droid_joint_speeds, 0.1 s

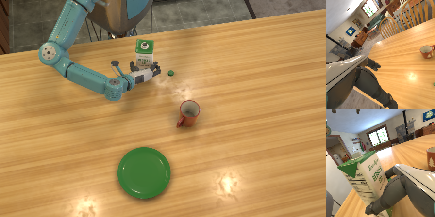R joints 2 65 3 99 131 -75 -9, 362 -301 84, -45 76 -47, 86 51 -1, 86, tips 15 -4 124, 21 96 127, 4 98 125. L joints 122 -10 -58 66 63 -115 67, 466 -77 397, 0 0 -100, -100 0 0, 96, tips 15 12 123, 21 -106 124, 4 -106 125. Torso joints 307. Camera 818 -988 1246, -21 42 -88, 84 53 5

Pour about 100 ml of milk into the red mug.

[-0.05, -0.01, 0.03, 0.04, -0.01, 0.03, 0.00, 0.10, 0.000, 0.000, 0.000, 0.000, 0.000, 0.000, 0.000, 0.016, 0.000, 0.00, 0.00, 0.00, 0.01, 0.00, -0.01, 0.01, 0.00, 0.000, 0.000, 0.000, 0.000, 0.000, 0.000, 0.000, 0.000, 0.000, 0.000]
